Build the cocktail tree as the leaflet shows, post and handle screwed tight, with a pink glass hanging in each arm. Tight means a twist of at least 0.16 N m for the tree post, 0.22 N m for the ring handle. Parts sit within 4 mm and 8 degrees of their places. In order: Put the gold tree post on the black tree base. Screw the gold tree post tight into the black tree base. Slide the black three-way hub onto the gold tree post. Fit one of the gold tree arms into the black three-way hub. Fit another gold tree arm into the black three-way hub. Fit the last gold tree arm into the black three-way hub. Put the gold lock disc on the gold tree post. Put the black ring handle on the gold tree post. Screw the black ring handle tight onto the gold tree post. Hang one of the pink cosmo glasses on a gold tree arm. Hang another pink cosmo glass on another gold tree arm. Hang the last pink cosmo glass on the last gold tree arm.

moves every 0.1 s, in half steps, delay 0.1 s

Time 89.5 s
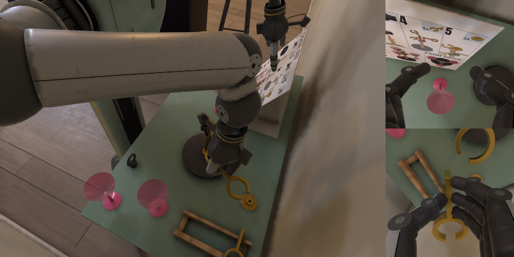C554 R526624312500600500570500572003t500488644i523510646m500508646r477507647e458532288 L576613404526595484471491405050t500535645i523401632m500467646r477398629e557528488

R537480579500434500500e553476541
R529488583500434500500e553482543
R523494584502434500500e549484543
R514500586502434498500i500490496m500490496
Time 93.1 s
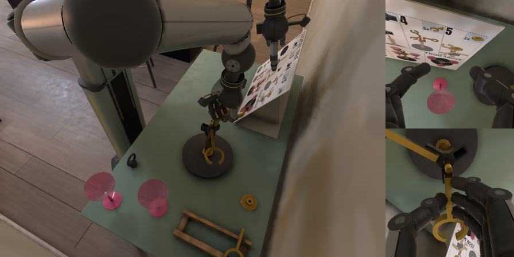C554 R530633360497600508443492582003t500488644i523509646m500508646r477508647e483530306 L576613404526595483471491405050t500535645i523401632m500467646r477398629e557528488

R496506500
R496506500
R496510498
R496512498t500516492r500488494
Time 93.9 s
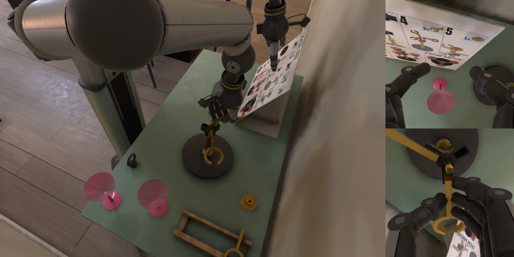C554 R530634360497600508443492582003t500488644i523509646m500508646r477507646e483531306 L576613404526595483471491405050t500535645i523401632m500467646r477398629e557528488

hold
hold
hold
R500498502500502500500
R502498504500504500500
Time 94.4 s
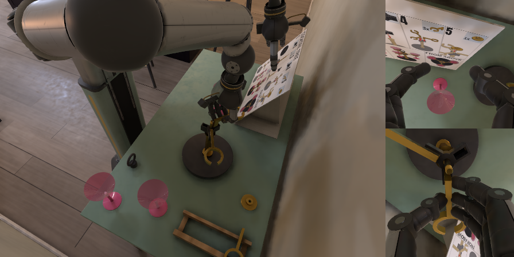C554 R530634360497600508444492582003t500488644i523509646m500508646r477507646e483531307 L576613404526595483471491405050t500535645i523401632m500467646r477398629e557528488

R504500504
R502500502502500496500
R496498500506500492500
R492498496508500488500
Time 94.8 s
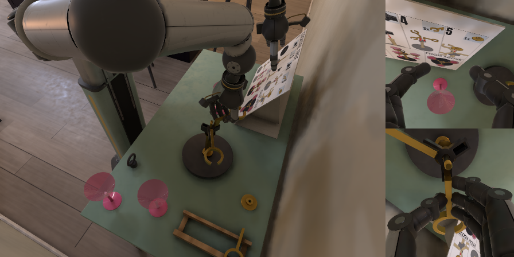C554 R531634361500599510444491583003t500488644i523509646m500508646r477507646e482532305 L576613404526595483471491405050t500535645i523401632m500467646r477398629e557528488

R490498496508500486500
R492498496508500486500
R492498496508500486500t500516493r500490496
R492500496506500488500
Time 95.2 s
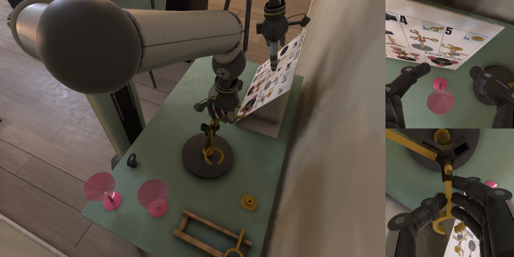C554 R530633360510598516443492582003t500488644i523509646m500508646r477507646e476534298 L576613404526595483471491405050t500535645i523401632m500467646r477398629e557528488

R494500498
hold
hold
R496502498
R496502496
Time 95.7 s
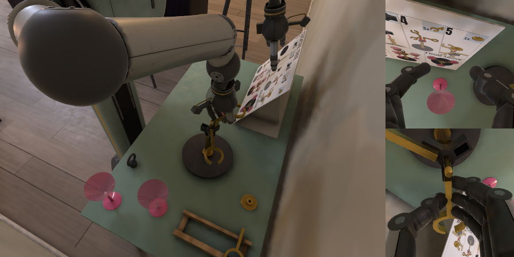C554 R530633360512598518443492582003t500488645i523509646m500508646r477507647e474534297 L576613404526595483471491405050t500535645i523401632m500467646r477398629e557528488

R496504494498498500500
R494508494
R494510496
R496498498
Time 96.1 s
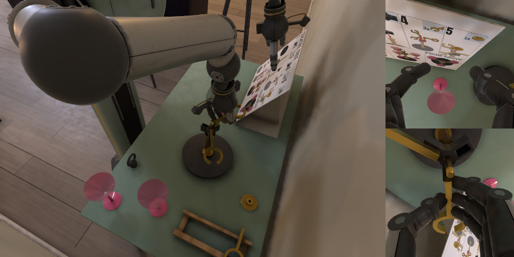C554 R530634360512598517443493582003t500488645i523509646m500508646r477507647e474534297 L576613405526595483471491405050t500535645i523401632m500467646r477398629e557528488

R496496496
hold
hold
hold
